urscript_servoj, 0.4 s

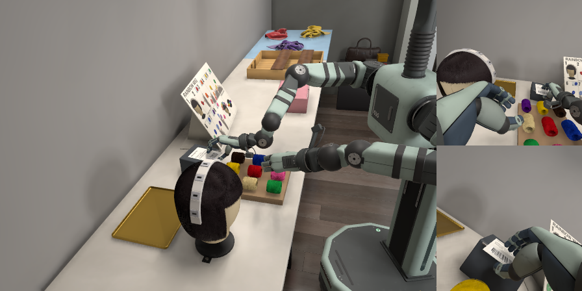R joints 100 4 51 71 48 56 9, 715 -98 83, 68 -2 -74, 66 -42 62, 34, tips 13 17 104, 17 63 105, 4 63 105, -10 63 102. L joints 114 68 66 116 21 2 -17, 540 156 202, 11 -81 -58, -99 -9 -6, 25, tips 12 -21 104, 17 -58 105, 3 -58 105, -11 -59 102. Torso joints 639. Base. Camera 728 981 769, -3 -86 -51, -99 8 -8
servoj([1.7414, 0.0738, 0.8838, 1.2322, 0.8387, 0.9817, 0.1538]) # right
rq_move(149) # right
set_thumb([0.013, 0.017, 0.104]) # right
set_index([0.017, 0.063, 0.105]) # right
set_middle([0.004, 0.063, 0.105]) # right
set_ring([-0.010, 0.063, 0.102]) # right
servoj([1.9971, 1.1908, 1.1533, 2.0255, 0.3627, 0.0346, -0.2972]) # left
rq_move(176) # left
set_thumb([0.012, -0.021, 0.104]) # left
set_index([0.017, -0.058, 0.105]) # left
set_middle([0.003, -0.058, 0.105]) # left
set_ring([-0.011, -0.059, 0.102]) # left
set_torso([0.639])
set_base([0.000, 0.000, 0.0000])

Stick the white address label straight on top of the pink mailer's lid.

servoj([1.7469, 0.0761, 0.9001, 1.2474, 0.8642, 0.9901, 0.1644]) # right
rq_move(185) # right
set_thumb([0.013, 0.022, 0.104]) # right
set_index([0.017, 0.057, 0.105]) # right
set_middle([0.004, 0.055, 0.105]) # right
set_ring([-0.010, 0.056, 0.102]) # right
rq_move(175) # left
set_thumb([0.013, -0.020, 0.104]) # left
set_index([0.018, -0.058, 0.105]) # left
set_ring([-0.011, -0.060, 0.102]) # left
set_base([0.000, 0.000, 0.0001])
